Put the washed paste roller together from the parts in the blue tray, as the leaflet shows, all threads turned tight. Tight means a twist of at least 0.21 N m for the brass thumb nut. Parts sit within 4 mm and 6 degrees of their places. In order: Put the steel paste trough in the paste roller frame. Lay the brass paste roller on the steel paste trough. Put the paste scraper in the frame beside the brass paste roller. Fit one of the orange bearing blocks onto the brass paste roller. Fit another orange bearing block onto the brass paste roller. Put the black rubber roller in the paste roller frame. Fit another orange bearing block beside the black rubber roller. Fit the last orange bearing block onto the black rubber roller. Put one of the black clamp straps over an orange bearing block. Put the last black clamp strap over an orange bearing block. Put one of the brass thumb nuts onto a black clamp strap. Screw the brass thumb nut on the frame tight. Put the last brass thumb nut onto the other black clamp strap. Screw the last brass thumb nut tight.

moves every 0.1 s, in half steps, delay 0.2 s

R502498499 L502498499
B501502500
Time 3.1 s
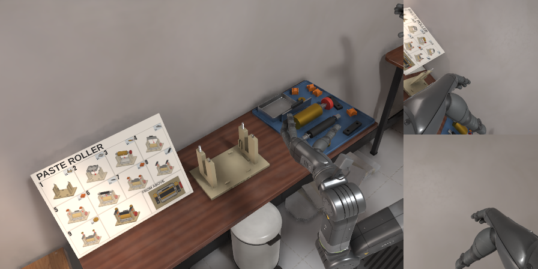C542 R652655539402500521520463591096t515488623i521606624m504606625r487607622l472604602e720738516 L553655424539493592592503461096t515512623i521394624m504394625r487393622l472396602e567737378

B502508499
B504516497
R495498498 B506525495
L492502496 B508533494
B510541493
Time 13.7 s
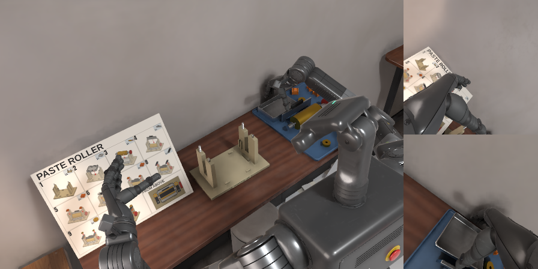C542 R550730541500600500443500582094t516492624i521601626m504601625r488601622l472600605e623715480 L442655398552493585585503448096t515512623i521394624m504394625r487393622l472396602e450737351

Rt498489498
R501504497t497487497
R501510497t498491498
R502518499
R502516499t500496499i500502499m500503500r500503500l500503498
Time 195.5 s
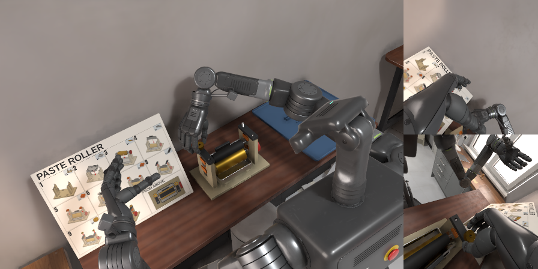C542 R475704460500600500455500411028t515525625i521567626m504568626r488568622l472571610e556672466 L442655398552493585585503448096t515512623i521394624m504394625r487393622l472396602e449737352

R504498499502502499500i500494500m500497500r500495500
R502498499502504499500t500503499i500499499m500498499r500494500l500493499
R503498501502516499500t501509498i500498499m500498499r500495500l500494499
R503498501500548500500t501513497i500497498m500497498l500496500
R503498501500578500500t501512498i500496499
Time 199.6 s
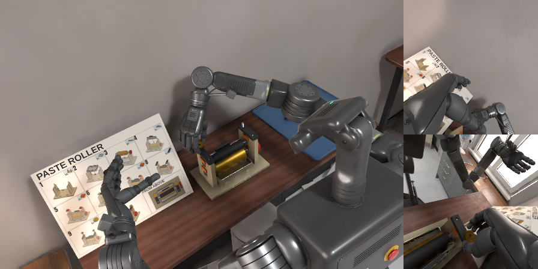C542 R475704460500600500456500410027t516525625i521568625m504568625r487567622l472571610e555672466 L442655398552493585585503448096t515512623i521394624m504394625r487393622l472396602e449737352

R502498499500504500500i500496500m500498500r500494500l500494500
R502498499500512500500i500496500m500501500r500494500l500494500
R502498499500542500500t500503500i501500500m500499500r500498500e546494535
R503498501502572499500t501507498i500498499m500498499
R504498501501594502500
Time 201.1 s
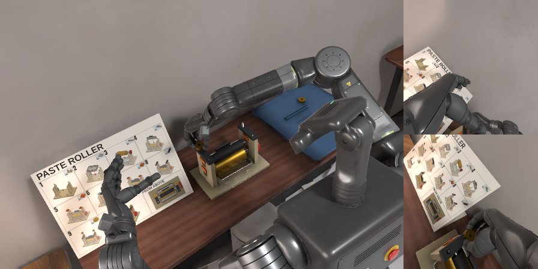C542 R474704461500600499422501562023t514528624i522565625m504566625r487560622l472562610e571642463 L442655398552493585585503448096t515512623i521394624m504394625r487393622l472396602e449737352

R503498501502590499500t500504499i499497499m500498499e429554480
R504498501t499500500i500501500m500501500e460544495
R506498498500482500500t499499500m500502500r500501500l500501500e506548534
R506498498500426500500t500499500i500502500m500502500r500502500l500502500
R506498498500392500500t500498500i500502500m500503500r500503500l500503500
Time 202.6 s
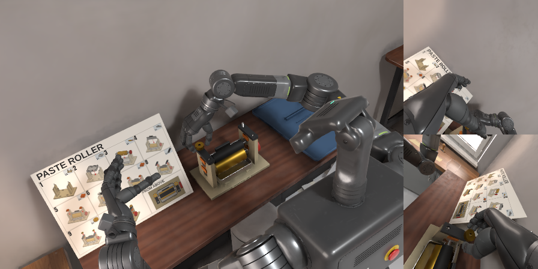C542 R475704461501600500417501445034t515522624i521571625m504571625r487572622l473574610e568675475 L442655398552493585585503448096t515512623i521394624m504394625r487393622l472396602e449737352

R504496499500422500500t500505500i500495500m500495500r500494500l500496500e423468438
R504494499501456502500
Rt500505500i500495500m500495500r500494500l500496500e484484484
Rt500499500i500495500m500495500r500494500l500495500
Rt500499500i500495500m500495500r500494500l500495500
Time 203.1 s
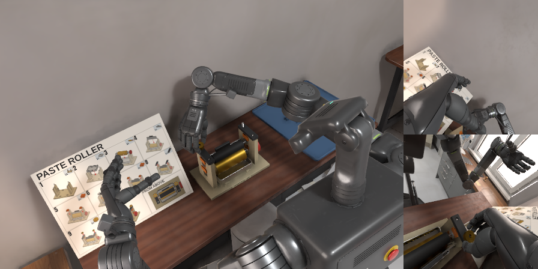C542 R475704460500600500455500410028t515524625i521567625m504567625r487566622l473570610e556672466 L442655398552493585585503448096t515512623i521394624m504394625r487393622l472396602e449737352

R502500499500502500500t500502500i500499500m500499500l500494500
R503500501500518500500t500507499i500498499m500499499e516492516
R503500501500552500500t501512497i500496498m500498498
R503498501500580500500t500509498i500496499m500498499
R504496499500598500500t501508498i500495499m500497499r500499500l500498500
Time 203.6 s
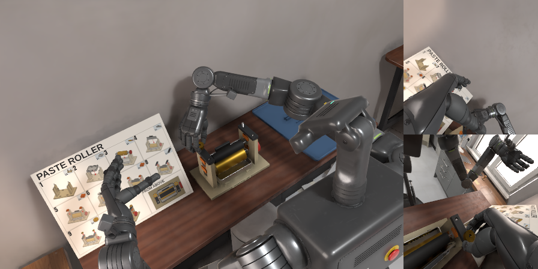C542 R475704461500600500449500414024t515525625i521564625m504565625r487560622l473563610e557670466 L442655398552493585585503448096t515512623i521394624m504394625r487393622l472396602e450737352

R501496497501604502500t501508499i499494499m500496499
R501498497501606502500t502509498i499493498
R500498500501604502500t502510498i499493498m500495498
R501498502500602500500e511406466
R501498502500602500500
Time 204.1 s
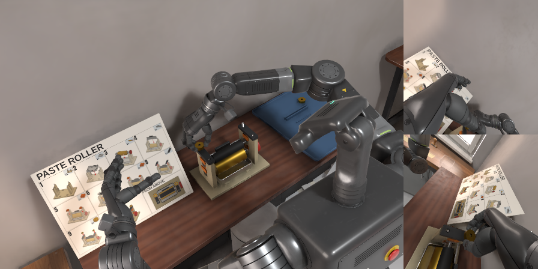C542 R475704460501600500401501486022t515528624i521563625m504565625r487559622l473561610e576658475 L442655398552493585585503448096t515512623i521394624m504394625r487393622l472396602e449737352

R501498504501602502500
R503498503501610502500e457420422
R503498503502616499500e439456428
R503498503502620499500t500508498i500494498e423506449
R503498503502614499500t499509498i500493498e418548472
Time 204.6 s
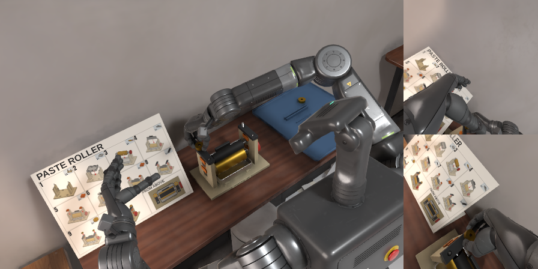C542 R474704460500600499426500567021t516529624i521564625m504565625r487559622l473561610e570639460 L442655398552493585585503448096t515512623i521394624m504394625r487393622l472396602e449737352

R505498502500576500500
R507496502500536500500
hold
hold
R506498500
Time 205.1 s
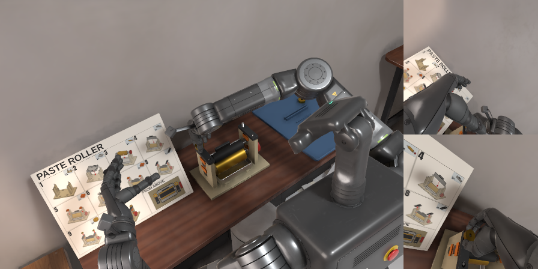C542 R474704461499600500472500596021t516528624i522564625m504565625r487559622l473561610e559645457 L442655398552493585585503448096t515512623i521394624m504394625r487393622l472396602e449737352

Rt500505499i499497499m500498499e497510503
Rt499500500i499500500m500499500
R506498500499476498500t500499500i500501500m500501500r500501500l500501500e511532532
R506498498499432498500t500498500i500501500m500502500r500502500l500502500e538564571
R506500498498396501500t499498500i500501500m500503500r500503500l500503500
R504498499498382501500t499497500i500502500m500503500r500504500l500504500
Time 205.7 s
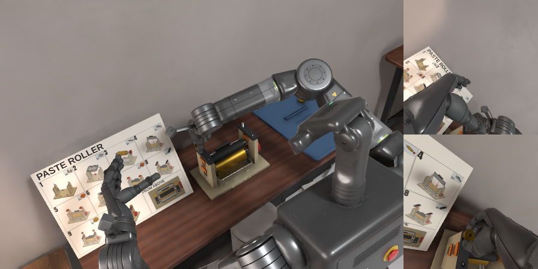C542 R474704461500600500463500593025t516526625i522566626m504566625r487559622l473561610e562651463 L442655398552493585585503448096t515512623i521394624m504394625r487393622l472396602e449737352

R502496495499380503500t499496500i500505500m500504500r500509500l500508500
R502496493501384502500i500504499r500509500l500509500
R502498495499388503500r500507500l500508500
R504496499499392503500i499500500e504556518
R504496501499394503500
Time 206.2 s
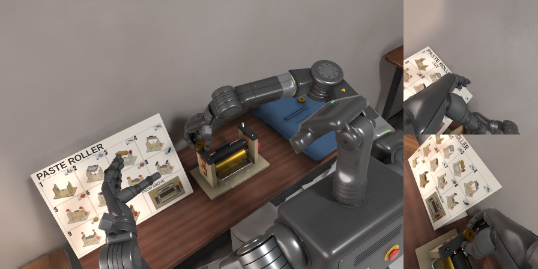C542 R475704461501600500403501525034t515522625i522571625m504571625r487570622l473571610e574666477 L442655398552493585585503448096t515512623i521394624m504394625r487393622l472396602e449737352

R504496501499394503500
R504498499498390501500t500501500e438538473
R502498499498394501500
R503498497501400502500e419486446
R504498499501416502500t500504500i500496500m500496500r500495500l500498500e423468438
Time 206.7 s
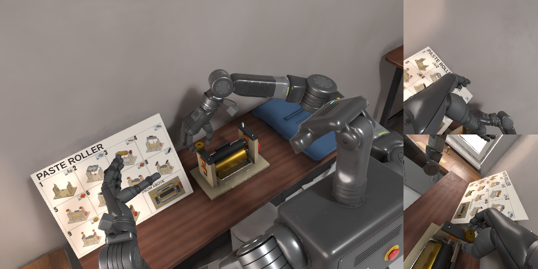C542 R475704461501600500420501440034t515522625i521571625m504571625r487572622l473574610e565676474 L442655398552493585585503448096t515512623i521394624m504394625r487393622l472396602e449737352

R504496501501450502500t500505500i500495500m500495500r500494500l500497500
R504496501t500505500i500494500m500495500r500494500l500497500e477482478
Rt499500500i500494500m500495500r500494500l500496500e498488494
R502498499502502499500i500494500m500495500r500494500l500496500
R502498499502504499500t500502500i500499500m501500500r500495500l500495500
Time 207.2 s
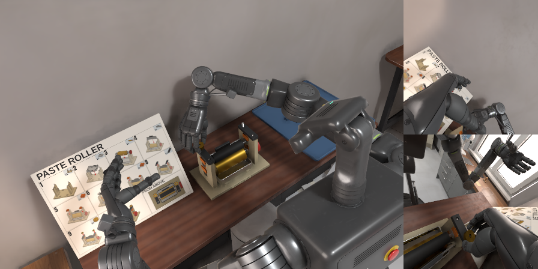C542 R475704461500600499456500410025t515526625i521565626m504566625r487565622l473571610e556671466 L442655398552493585585503448096t515512623i521394624m504394625r487393622l472396602e449737352

R502498499500514500500t500507499i500497499m500499499l500492500
R503498501500544500500t501512497i500496498m500499499
R503498501501574502500t500510498
R502498499501596502500i500495499m500497499r500499500l500498499
R501498497501604502500i499494499m500496499e580452533
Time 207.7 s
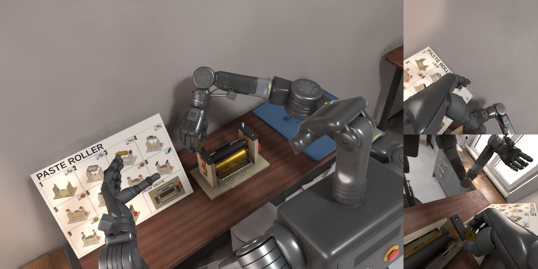C542 R475704461501600500440501420022t515527624i521563625m504565625r487559622l473562610e563670471 L442655398552493585585503448096t515512623i521394624m504394625r487393622l472396602e449737352

R499498498500606500500t501509498i499493498
R500498500500602500500t502511498i499493498m500495499
R501498502501600502500t502512497
R503498501501600502500e501404455
R503498501501602502500t501508498i500495499m501497499
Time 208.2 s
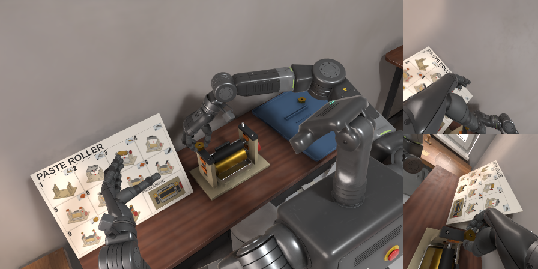C542 R475704460501600500401501483021t514528625i521563625m504565625r487559622l473560609e575659475 L442655398552493585585503448096t515512623i521394624m504394625r487393622l472396602e449737352

R503498501500606500500t501509498i500493498m501496498
R503498503500614500500t501510498e442450427
R503498503500620500500t501508498e425496444
R503498503500620500500i499494498m500496499e418540465
R504498501500586500500t500503499i499498499m500498499e435552485
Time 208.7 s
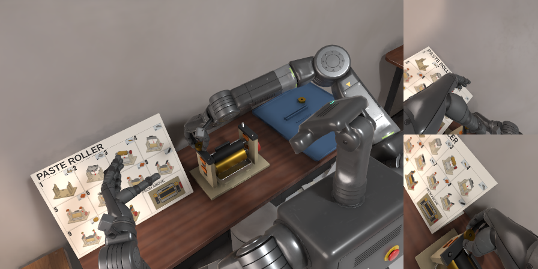C542 R474704461500600500430500571021t516528625i522564626m504565625r487559622l473560609e567640459 L442655398552493585585503448096t515512623i521394624m504394625r487393622l472396602e449737352

Rt499500500i500501500m500501500e465538497
R506498498500476500500t500499500i500501500m500502500r500501500l500501500e510546539
R506498498500422500500t500499500i500502500m500502500r500503500l500503500e544572578
R506500498500388500500t500498500i500502500m500503500r500504500l500503500
R504498499501380502500t500496500i500504500m500504500r500506500l500506500
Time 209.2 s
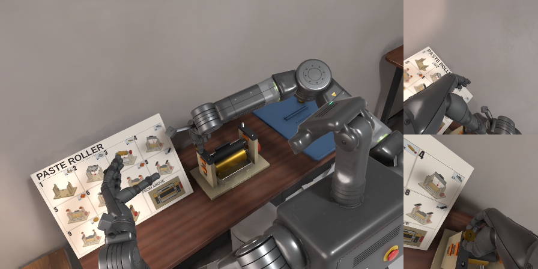C542 R474704461500600500459500591025t516526625i522566626m504567625r487559622l473561609e563653465 L442655398552493585585503448096t515512623i521394624m504394625r487393622l472396602e449737352

R502496495501382502500t500496500i500506500m500504500r500509500l500510500
R502496495498386501500m500502500r500509500l500509500
R503498497498390501500i500501500e521550524
R504498499499394503500
R504496499499394503500
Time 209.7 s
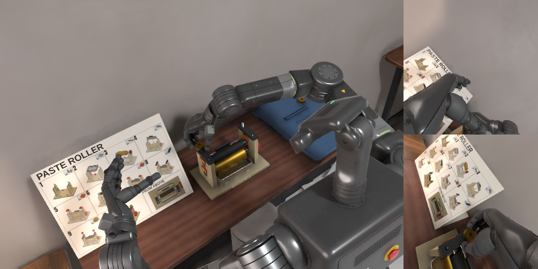C542 R475704461501600500402501519035t515522625i522573626m504571625r487570622l473572609e574667477 L442655398552493585585503448096t515512623i521394624m504394625r487393622l472396602e449737352

R504498499498392501500l499501500
R504498499498392501500
R504498499499396503500e425506456
R504498499501402502500e422474441
R504496499501426502500t500506500i499493500m500495500r500494500l500494500e429464443
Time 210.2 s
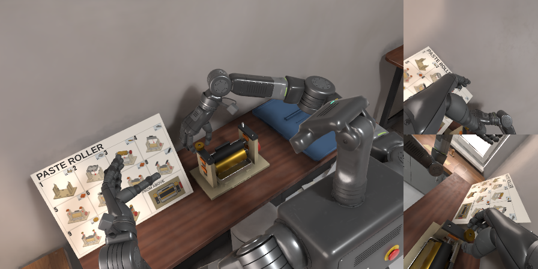C542 R475704461501600500423500436035t515522625i522572626m504571625r487572622l472574609e564676473 L442655398552493585585503448096t515512623i521394624m504394625r487393622l472396602e449737352

R504496499501460502500
Rt500506500i500493500m500495500r500494500l500494500e486484486
Rt499501500i500493500m500495500r500494500l500495500 Le501502496
R504496501502502499500i500493500m500495500r500494500l500495500
Rt500503499i500497499m500499499r500494500l500494500
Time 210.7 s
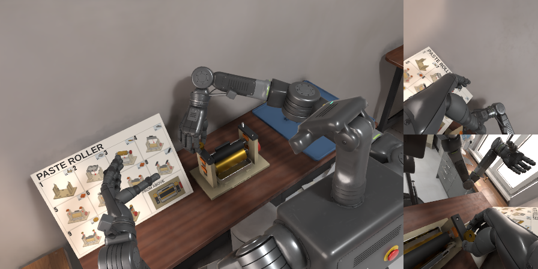C542 R475704461500600500456500410024t516526625i521564626m504566625r487565622l472567609e556671466 L442655398552493585585503448096t515512623i521394624m504394625r487393622l472396602e450737352

R503498501502522499500t501509498i500496498l500495500e523492517
R503498501500554500500t501513497i500495498m500499499
R503496501500582500500m500498499
R502498499501598502500t501509498i499494498
R499498498501606502500t501510498i499492498m500496499
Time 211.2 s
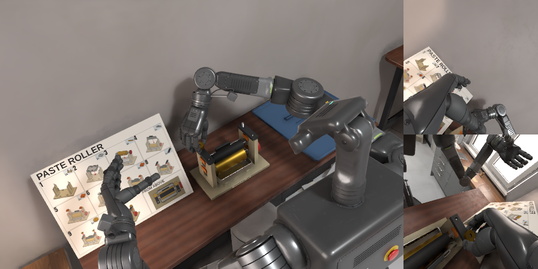C542 R475704461501600500437501422021t515528624i522563626m504566625r487558622l472560609e565669472 L442655398552493585585503448096t515512623i521394624m504394625r487393622l472396602e449737351

R500496500501608502500t501511497i499491497m500495499e558430509 Le500500500
R500496500499604503500
R501498502501602502500e514406467
R501498502501600502500t502511497
R503496501500602500500e472408433
